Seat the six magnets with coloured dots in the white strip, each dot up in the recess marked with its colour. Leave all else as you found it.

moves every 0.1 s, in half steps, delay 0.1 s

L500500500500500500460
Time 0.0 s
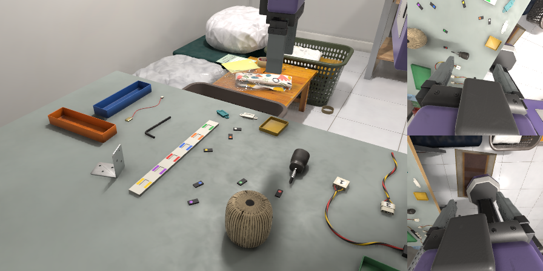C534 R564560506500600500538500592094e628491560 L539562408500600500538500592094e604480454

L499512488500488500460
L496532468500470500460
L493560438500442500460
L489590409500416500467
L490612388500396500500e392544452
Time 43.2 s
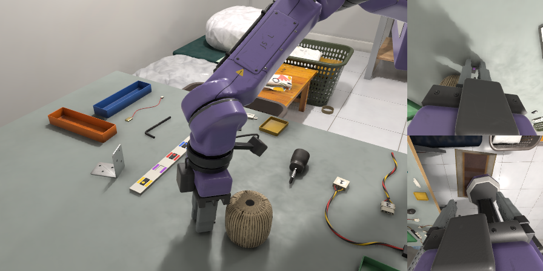C534 R564560506500600500538500592094e628491560 L501613352491600497473500596020e562524406

hold
hold
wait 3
L495484508
L485472519500498502500
L469460542501484508500
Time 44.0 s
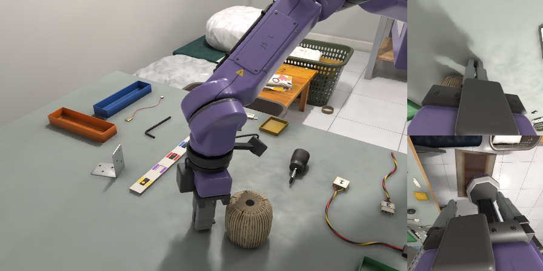C534 R564560506500600500538500592094e628491560 L501612352491600497473500596009e562523407

L453458566501468518500
L436464587500450528500
L428472602497440534500e494466603
L424484608493432539500e493480623
L424494610491430539500e492502635
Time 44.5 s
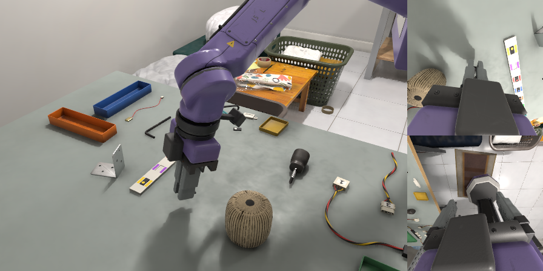C534 R564560506500600500538500592094e628491560 L490605367478597492448495585009e561516422

L431506599489434537500
L444516584486442531500
L462520557490458523500
L478520534493474515500
L489514515497488508500
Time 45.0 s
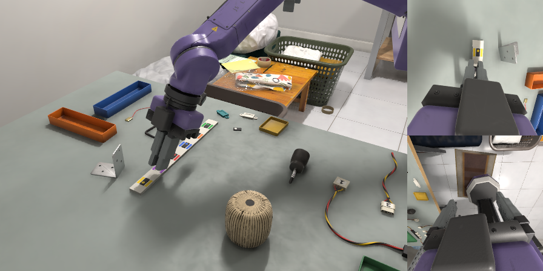C534 R564560506500600500538500592094e628491560 L478607384464589472420486559009e559522443

L496508506
hold
hold
hold
hold
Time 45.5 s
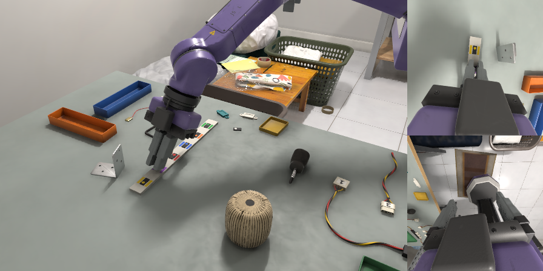C534 R564560506500600500538500592094e628491560 L477608385463588470419485556009e559523445

L500504500
L500508500
hold
L500506500
hold
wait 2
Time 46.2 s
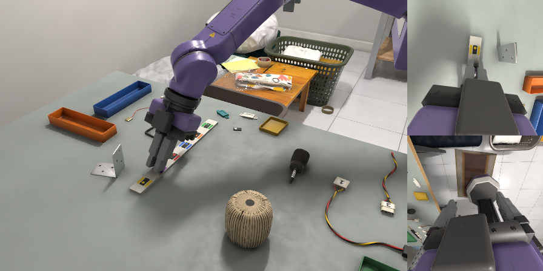C534 R564560506500600500538500592094e628491560 L477609385463588470419485556009e559524444

L500500500
L502498500
L504498502
L506498502
L506498502
L506498502500498498500
L504500500499496490500
L502504500500494480500
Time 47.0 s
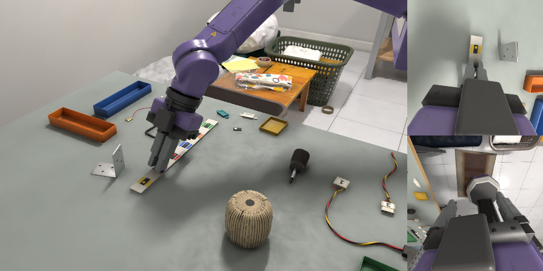C534 R564560506500600500538500592094e628491560 L478609386464589470418486556009e559523445

L500506500506492469500
L500508498513492463500
L502508498514494469500
L504506496512498477500
hold
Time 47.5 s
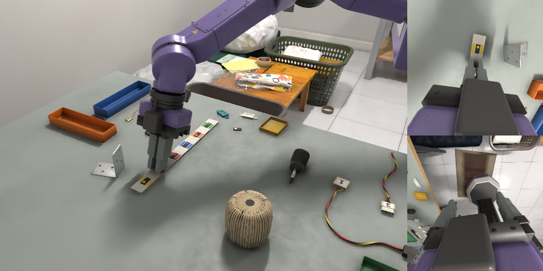C534 R564560506500600500538500592094e628491560 L478610386483595475415499552009e557529439

L502502498506500496500
L500502500
hold
hold
L500494500
L498488502498500504500
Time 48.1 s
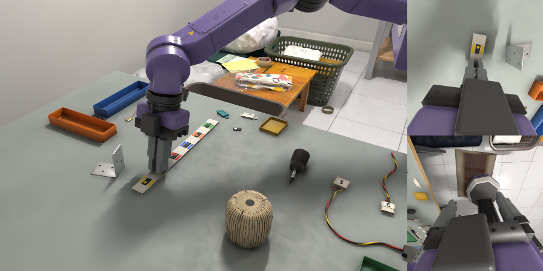C534 R564560506500600500538500592094e628491560 L478610385487597478414500552009e556530435

L496484502492504525500
L496482500483506543500
L500486500481506544500
L504492498484504531500
hold
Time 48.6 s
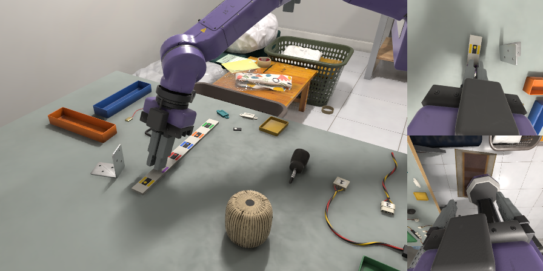C534 R564560506500600500538500592094e628491560 L478608386468590472417487555009e559523444

hold
L500502498
hold
hold
L500506500502500500500e498508500
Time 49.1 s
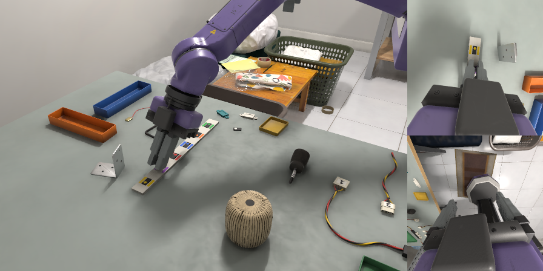C534 R564560506500600500538500592094e628491560 L478608385463588470418485556009e560522445

L500512498
hold
L500506500502500500500
hold
hold
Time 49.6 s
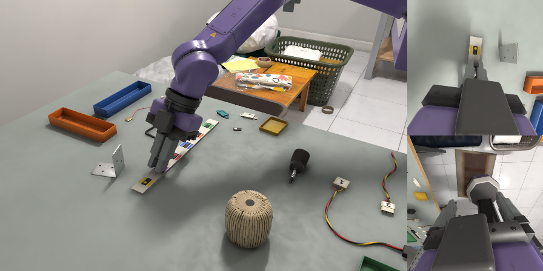C534 R564560506500600500538500592094e628491560 L478609385464588471418485555009e559523444

hold
L500500500
L502498502
L504498502
L506498502
L506498502
L506498502500498498500
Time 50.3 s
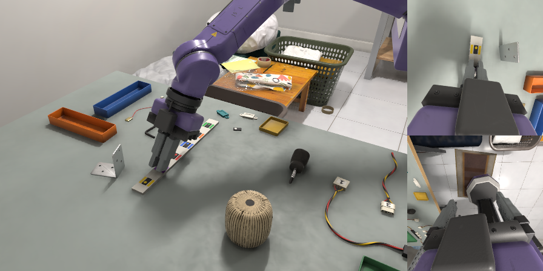C534 R564560506500600500538500592094e628491560 L479609385464589471418484555009e560522445

L504500502499496490500
L502504502500494480500
L500506500506494469500
L500508498513492463500
L502508498516494469500
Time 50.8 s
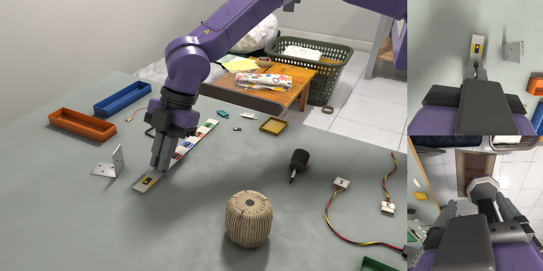C534 R564560506500600500538500592094e628491560 L479610386477594473415495552009e558527442

L502506496514496477500
L502504498
hold
hold
hold
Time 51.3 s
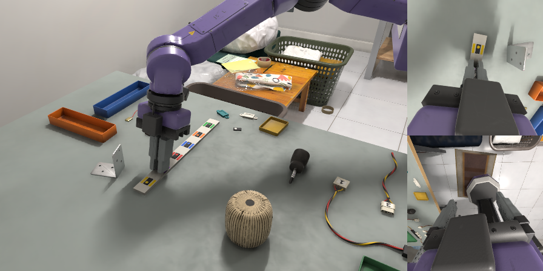C534 R564560506500600500538500592094e628491560 L479610385488597478414500550009e556530435

hold
L500494500
L500486500498500504500
L496484502492504525500
L494482500483508543500
L498488500481508544500
L502492496484504531500
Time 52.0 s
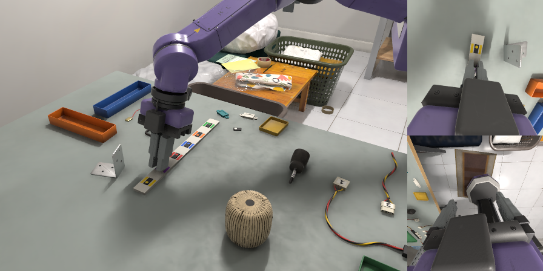C534 R564560506500600500538500592094e628491560 L478608386474593475416490553009e559524442

hold
L502502498
hold
hold
hold
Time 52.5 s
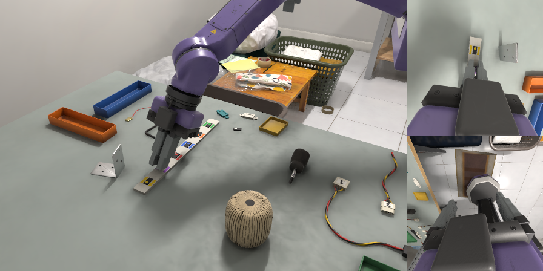C534 R564560506500600500538500592094e628491560 L479608385464589470417485554009e560522445

hold
L500506500502502500500
L500510500
L500510500
L500506500502500500500
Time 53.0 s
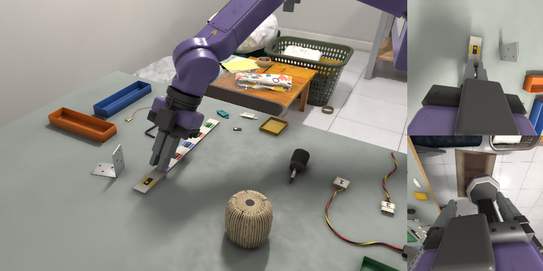C534 R564560506500600500538500592094e628491560 L479609385464589471418485555009e560522444

hold
hold
hold
L502498500e501504508
Le501502508
